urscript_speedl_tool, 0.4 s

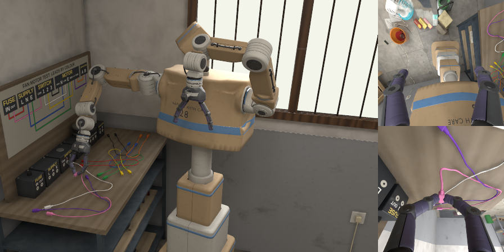R -506 891 1528, -13 89 -44, 96 1 -28, 5, tips 0 -10 144, 0 11 145. L 32 529 1302, 0 100 0, -90 0 44, 126, tips 0 75 146, 0 -74 147. Base. Camera 981, 1 38 92, 100 -3 0

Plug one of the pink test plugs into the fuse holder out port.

speedl(in_tool([-0.061, -0.062, 0.035, 0.79, -0.02, 1.55]), a=5) # right
rq_move(255) # right
set_thumb([0.000, 0.000, 0.000]) # right
set_index([0.000, 0.000, 0.000]) # right
speedl(in_tool([0.001, 0.000, 0.000, 0.00, 0.00, 0.00]), a=5) # left
rq_move(0) # left
set_thumb([0.000, 0.000, 0.000]) # left
set_index([0.000, 0.000, 0.000]) # left
set_base([0.000, 0.000, 0.000])
